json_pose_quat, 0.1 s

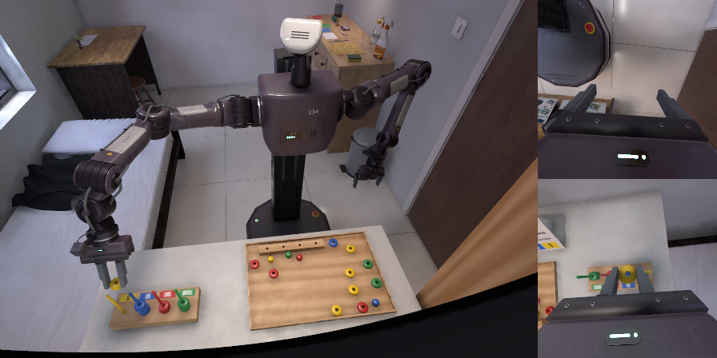R 606 -585 994, 50 -1 -86, -3 -100 -1, 31. L 53 379 644, 0 0 -100, 0 100 0, 110. Base. Camera 976 -221 1697, -70 8 -71, 12 99 -1
{"right": {"position": [0.606, -0.585, 0.994], "rotation": [0.002, -0.965, 0.017, -0.260], "gripper": 0.031}, "left": {"position": [0.053, 0.379, 0.644], "rotation": [0.001, 0.000, -1.000, 0.002], "gripper": 0.110}, "base": [0.000, 0.000, 0.000]}

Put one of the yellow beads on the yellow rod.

{"right": {"position": [0.606, -0.625, 0.978], "rotation": [-0.001, -0.965, 0.018, -0.260], "gripper": 0.000}}
